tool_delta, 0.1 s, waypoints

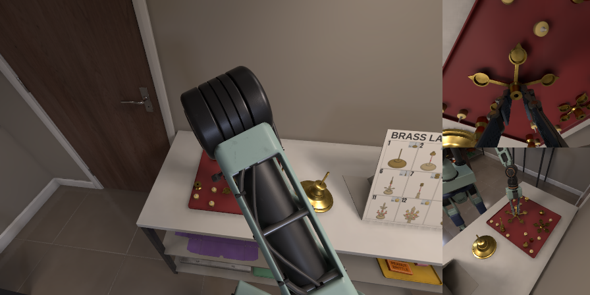R 85 678 483, 23 94 25, -73 0 68, 22. Camera 727, 0 70 71, 100 0 0

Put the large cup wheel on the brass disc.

R478496444499500499479
